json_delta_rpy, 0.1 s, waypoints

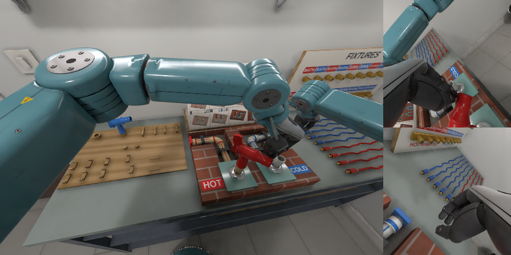R 540 -447 123, 0 0 -100, 28 -96 0, 11, tips 16 34 124, 24 60 125, 7 60 125. L 364 -221 215, 1 1 -100, -17 98 1, 0, tips 14 -43 123, 23 -46 124, 6 -48 124. Base. Head 0 43. Camera 155 0 508, 73 0 -68, 0 -100 0

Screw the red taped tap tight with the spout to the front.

{"right": {"position": {"x": 0.7, "y": 0.1, "z": -0.3}, "thumb": {"thumb_x": 0.0, "thumb_y": -0.2, "thumb_z": 0.0}, "index": {"index_x": 0.3, "index_y": -0.3, "index_z": 0.3}, "middle": {"middle_x": -0.1, "middle_y": -0.6, "middle_z": -0.1}}, "left": {"position": {"x": 8.2, "y": 14.2, "z": 22.4}, "rotation": {"roll": 0.0, "pitch": 0.0, "yaw": 5.0}, "thumb": {"thumb_x": 3.3, "thumb_y": -16.2, "thumb_z": -6.8}, "index": {"index_x": -0.7, "index_y": 3.4, "index_z": -1.1}, "middle": {"middle_x": -0.4, "middle_y": 6.9, "middle_z": -3.9}}, "base": {"forward": 0.1, "left": 0.3, "turn_left": 0.0}}
